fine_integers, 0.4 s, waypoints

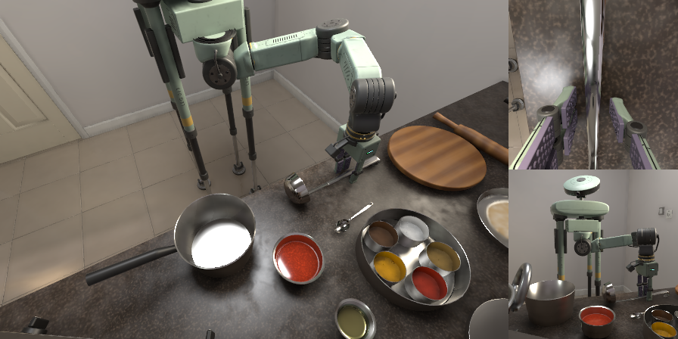R 699 170 842, 0 7 -100, 100 -3 0, 36. Camera 979 -236 1374, -59 26 -76, 46 89 -5
69898,17007,84196,-22218,-21453,-775,3571

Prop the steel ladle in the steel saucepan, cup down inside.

69839,17031,84199,-22220,-21455,-789,0
